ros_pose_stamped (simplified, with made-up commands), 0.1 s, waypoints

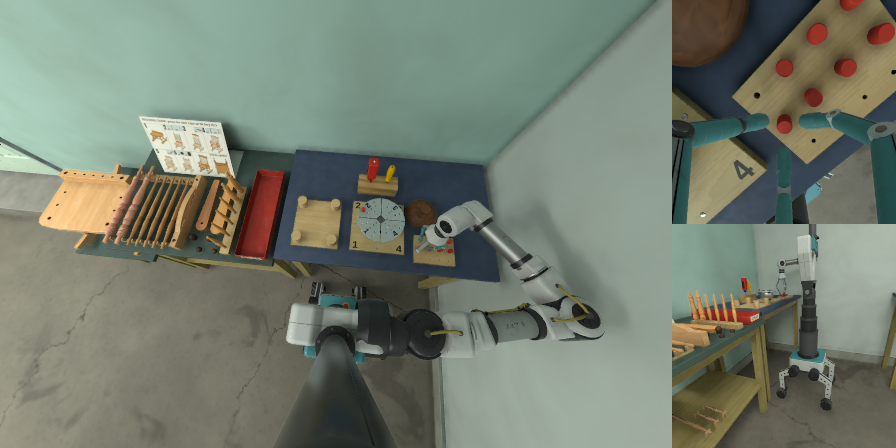R 365 -349 895, 0 0 -100, -97 -26 0, 35, tips 0 -24 199, 21 12 199, -21 12 199. Base. Camera 61 -5 1855, 36 4 -93, 11 -99 -1
pose: {position: {x: 0.3651, y: -0.3487, z: 0.8952}, orientation: {x: 0.793, y: -0.609, z: -0.001, w: 0.001}}
gripper: {position: 0.0354}
thumb: {thumb_x: 0.0000, thumb_y: -0.0241, thumb_z: 0.1991}
index: {index_x: 0.0206, index_y: 0.0122, index_z: 0.1989}
middle: {middle_x: -0.0211, middle_y: 0.0121, middle_z: 0.1993}
base: {forward: 0.0000, left: 0.0000, turn_left: 0.000}

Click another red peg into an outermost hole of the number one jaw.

pose: {position: {x: 0.3649, y: -0.3490, z: 0.8789}, orientation: {x: 0.793, y: -0.609, z: 0.001, w: 0.002}}
gripper: {position: 0.0283}
thumb: {thumb_x: 0.0000, thumb_y: -0.0201, thumb_z: 0.1991}
index: {index_x: 0.0181, index_y: 0.0106, index_z: 0.1989}
middle: {middle_x: -0.0178, middle_y: 0.0105, middle_z: 0.1993}
base: {forward: 0.0000, left: -0.0001, turn_left: 0.000}
